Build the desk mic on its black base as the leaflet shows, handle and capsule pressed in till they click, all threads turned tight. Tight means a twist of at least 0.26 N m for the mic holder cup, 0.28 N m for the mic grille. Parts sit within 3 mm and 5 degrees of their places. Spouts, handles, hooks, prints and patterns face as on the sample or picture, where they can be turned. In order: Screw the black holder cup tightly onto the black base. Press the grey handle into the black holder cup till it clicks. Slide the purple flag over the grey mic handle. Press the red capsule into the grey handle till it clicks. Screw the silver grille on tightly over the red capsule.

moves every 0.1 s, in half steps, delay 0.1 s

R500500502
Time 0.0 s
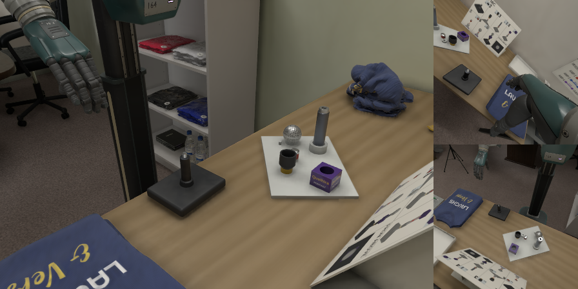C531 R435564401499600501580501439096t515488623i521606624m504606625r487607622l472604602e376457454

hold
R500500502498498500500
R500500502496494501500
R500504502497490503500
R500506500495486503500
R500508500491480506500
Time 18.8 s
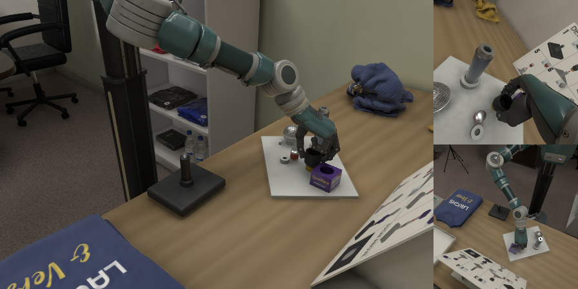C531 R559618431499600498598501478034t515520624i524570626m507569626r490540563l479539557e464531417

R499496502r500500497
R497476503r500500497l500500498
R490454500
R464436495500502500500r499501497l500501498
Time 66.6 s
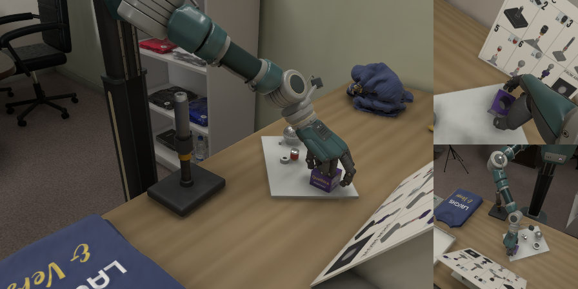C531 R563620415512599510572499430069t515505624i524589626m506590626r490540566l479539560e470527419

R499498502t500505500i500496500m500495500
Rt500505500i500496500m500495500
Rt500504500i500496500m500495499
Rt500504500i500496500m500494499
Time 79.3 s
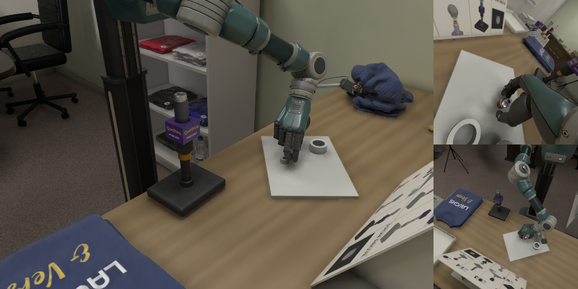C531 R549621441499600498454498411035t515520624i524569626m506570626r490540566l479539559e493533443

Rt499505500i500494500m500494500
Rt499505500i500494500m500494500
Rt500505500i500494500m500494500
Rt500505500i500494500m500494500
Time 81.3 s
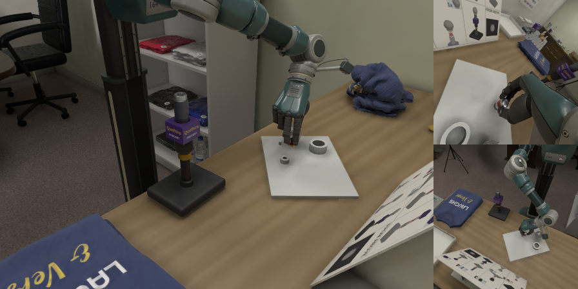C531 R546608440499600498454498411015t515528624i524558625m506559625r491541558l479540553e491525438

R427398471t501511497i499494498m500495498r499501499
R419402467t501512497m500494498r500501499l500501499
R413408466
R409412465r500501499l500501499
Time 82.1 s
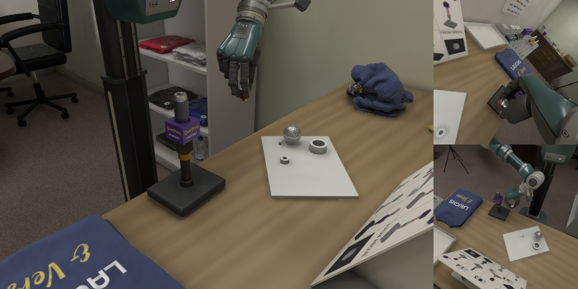C531 R512570425500600498454498411015t515528624i524558625m506559626r490543556l478542551e458496415

R402434461
R403442460501502504500
R413454464
R424470469499500502500
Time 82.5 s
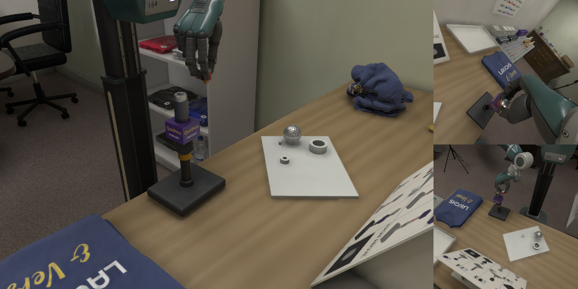C531 R491557417499600499453499412015t515528624i524558625m506559626r490543556l478542551e433488411

R443492479
R467514490
R487522497
R498516500
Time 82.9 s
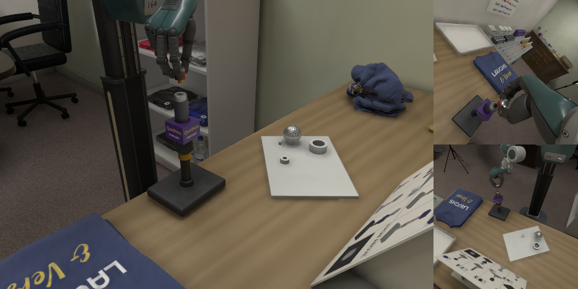C531 R481557412498600499454498411015t515528624i524558625m506559626r490543556l478542551e418490409

hold
hold
hold
R499500504
R501506504500500502500
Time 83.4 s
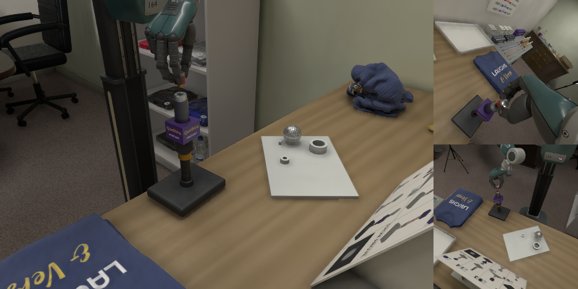C531 R481558412498600499454498411015t515528624i524558625m506559626r490543556l478542551e418491409

R501510504
R502510501499500502500
R500508502
R501508504
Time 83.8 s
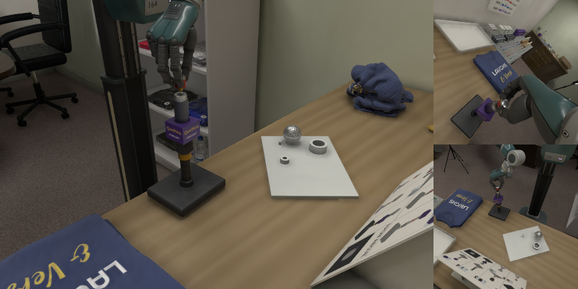C531 R481560412496600498454497411015t515528624i524558625m506559626r490543556l478542551e420492409

R499508504
R499508504
R499510502
R500510502
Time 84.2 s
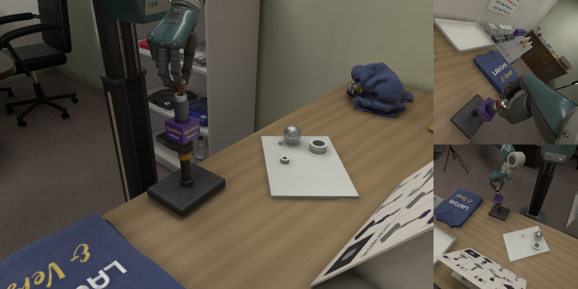C531 R481562412497600498454497412015t515528624i524558625m506559626r490543556l478542551e420492408

R500506502
R501502504
hold
hold
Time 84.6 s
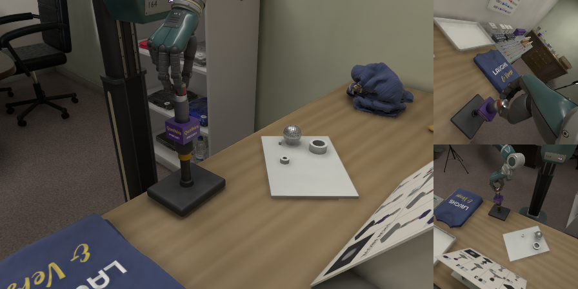C531 R481564412496600498454497411015t515529624i524558625m506559626r490543556l478542551e421493408

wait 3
R501498504
hold
hold
R501502504t501520494i498490496m500490495r500500501
R501506504t503530488i497484493m499485492l501500501
R501510504t503532486i497483493m499484491
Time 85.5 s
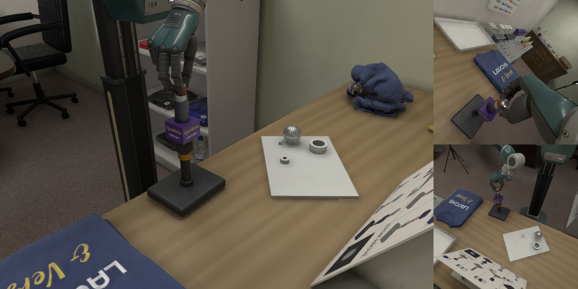C531 R481564412496600498454497411014t514529624i524557625m506559625r490542556l478542551e421493408

R501512504t504532486m499483491r500501500l501500500
R501516504t504532487r500501499l500500499
R500520502t504531487e502502500
R499522502
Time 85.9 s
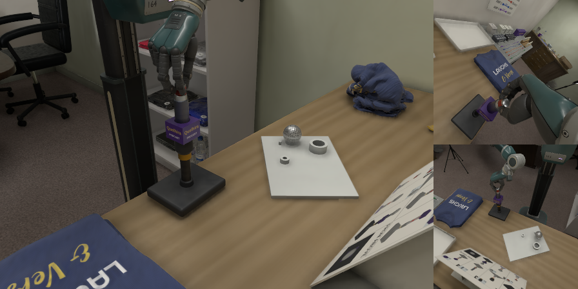C531 R481564412497600497454496411012t514531623i525556625m504558625r490543556l478542551e422493408

R499524504
R500528502
R500532502
hold
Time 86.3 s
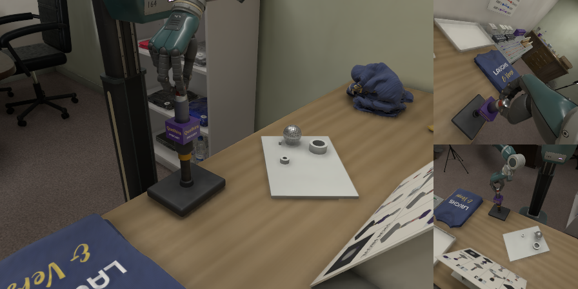C531 R481565412497600497454496412011t513531623i525556625m504559624r490543556l478542551e422493408

hold
R499520502t505528489i496486495m501484494
R499510502t505525491i496488495m501486494
R500500502t504522493i496489496m501487495
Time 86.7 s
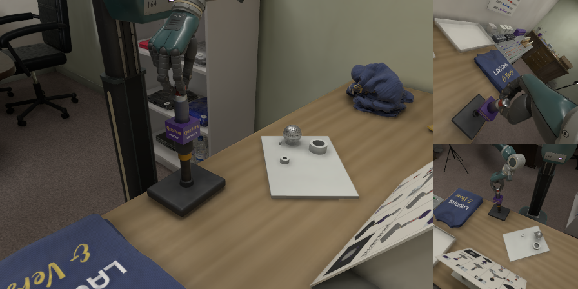C531 R481565412497600497454496411011t513531623i525556625m504559625r490543556l478542551e422493408

R501494504t504521493i497490496m501488495
R499494504t504520494i498491497m501489496
Rt504519494
Rt503518495i498492497
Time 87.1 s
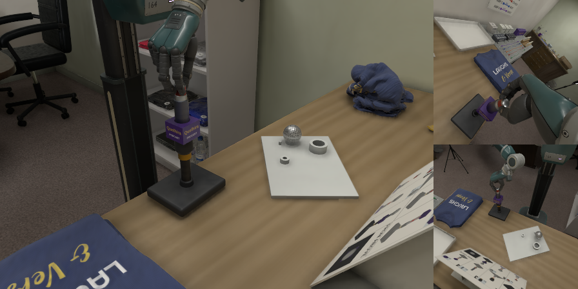C531 R481564412496600498454497411013t514530624i525557625m506560626r490543556l478542551e421493408

R501496504
Rt502513496i498494497m499492496
Rt501505499i499498499m500497499
R501494504t500499500i500501500m500501500
R501492504t500499500i500501500
R501488504t500498500i500502500m500502500
R503474503t500498500i500502500
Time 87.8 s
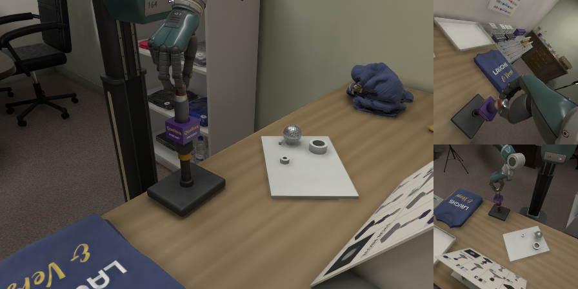C531 R481564412497600498454497411017t514528624i525559626m506562627r490543556l478542551e421492408

R508460508t500495500i500507500m500506499r500499501l500499501
R530452528500496502500t501490500i500513500m500512498r500500503
R557452548500492500500t501486500i499517500m500516499r500499505l501498505
R584472565500490500500t501483500i499519500m500516500r500497505l501499503e595454526
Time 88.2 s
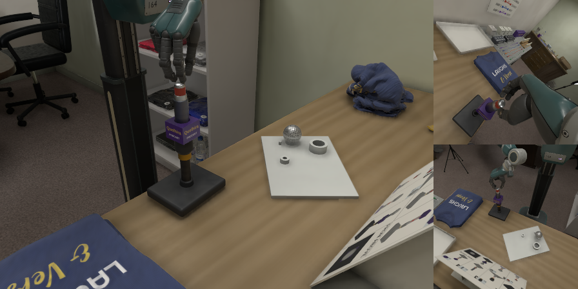C531 R484556414496600498454497411028t514524624i525565626m506568626r490543557l478541552e423489409

R599494574500490500500t501482500i499518500m500516500r500498506l500500505e617448539
R602516580500488500500t500484500i500516500m500515500r500500503l500499504e624468543
R600528580500486498500t500491500r500501503l500499504e617496541
R596540577501484498500t500497500r500500502e611516540
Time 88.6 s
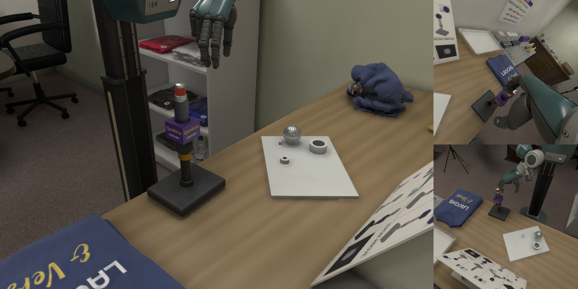C531 R503554428496600497461496408070t515503624i524588626m506588625r490541564l478540557e446480417

R595544573501484498500
R595552573501484498500
R592560572500484498500
R587570569500484498500e590560548
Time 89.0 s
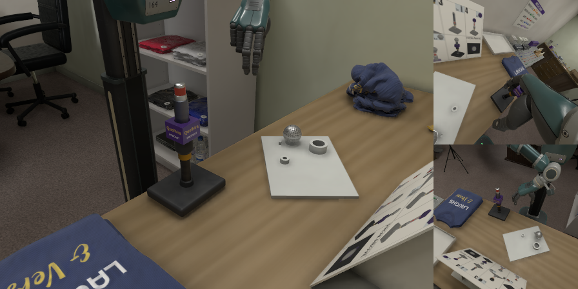C531 R524563443498600497472497404078t515500624i524593626m506593625r490541565l478539559e469485426

R584576565501486498500e582568549
R577584561501486498500
R569592555501486498500
R559596545500488498500
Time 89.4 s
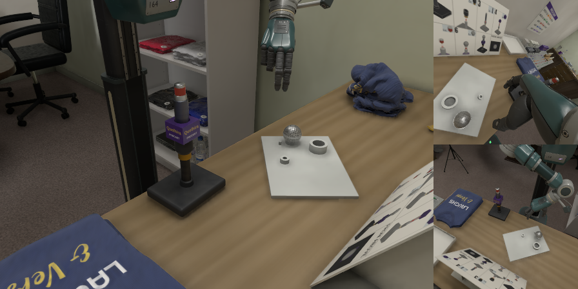C531 R542579456498600498482497402078t515500624i524593626m506593625r490541565l478539559e487497437

R546594536500490498500e537596534
R531586525499492496500e520604516
R516578513
R507560504500496498500e493580498
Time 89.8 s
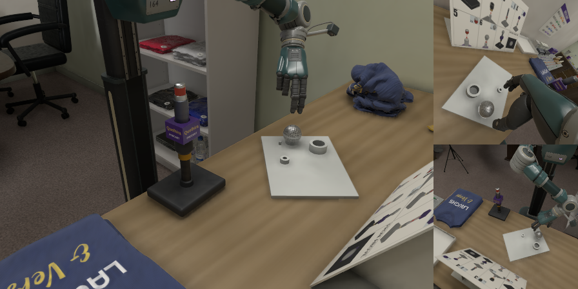C531 R552598464499600498490497401078t515500624i524593626m506593625r490541565l478539559e496515445

R502542501e488570493
R498526499e490550494
R498512500e493526496
R498502500
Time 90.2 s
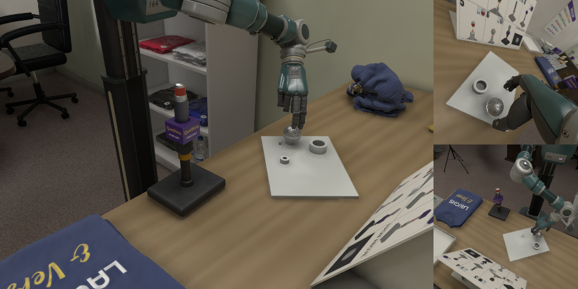C531 R553608464499600498491498400078t515500624i524593626m506593625r490541565l478539559e495529445

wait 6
R498500500
hold
hold
hold
